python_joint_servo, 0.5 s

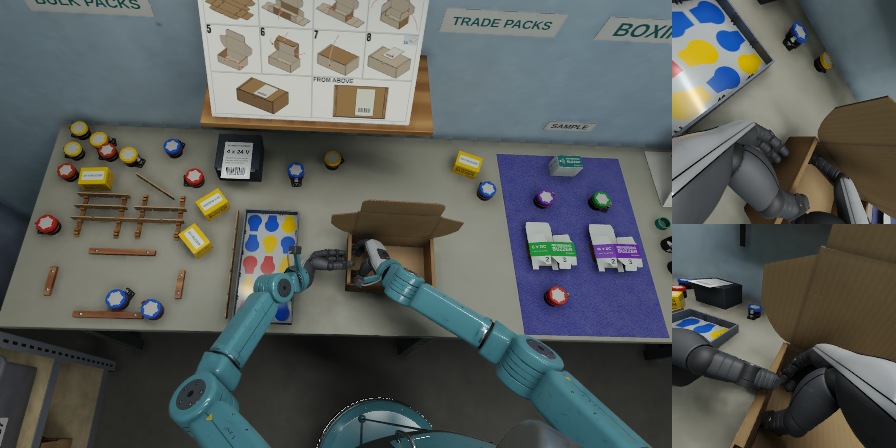R joints 51 -11 -69 50 11 -46 85, 540 150 27, 1 45 -89, 99 -10 -4, 41, tips 16 19 124, 21 75 126, 4 75 126. L joints 34 44 -52 78 97 -30 75, 536 179 59, 20 -97 -16, -56 -24 79, 58, tips 15 -11 124, 21 -83 125, 4 -84 125. Torso joints 359. Base. Camera 178 244 1095, 40 -4 -92, 2 -100 5
right.servo_j([0.885, -0.190, -1.205, 0.866, 0.190, -0.798, 1.480])
right.gripper.move(0.041)
right.move_thumb(0.016, 0.019, 0.124)
right.move_index(0.021, 0.075, 0.126)
right.move_middle(0.004, 0.075, 0.126)
left.servo_j([0.601, 0.763, -0.909, 1.358, 1.696, -0.522, 1.312])
left.gripper.move(0.058)
left.move_thumb(0.015, -0.011, 0.124)
left.move_index(0.021, -0.083, 0.125)
left.move_middle(0.004, -0.084, 0.125)
torso.move(0.359)
base.move(0.000, 0.000, 0.000)

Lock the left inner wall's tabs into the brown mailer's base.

right.servo_j([0.908, -0.156, -1.266, 0.908, 0.225, -0.795, 1.532])
right.gripper.move(0.052)
right.move_thumb(0.018, 0.013, 0.124)
right.move_index(0.023, 0.081, 0.126)
right.move_middle(0.004, 0.080, 0.126)
left.servo_j([0.599, 0.846, -0.878, 1.443, 1.725, -0.561, 1.314])
left.gripper.move(0.063)
left.move_thumb(0.015, -0.007, 0.124)
left.move_index(0.021, -0.087, 0.125)
left.move_middle(0.003, -0.085, 0.126)
torso.move(0.360)
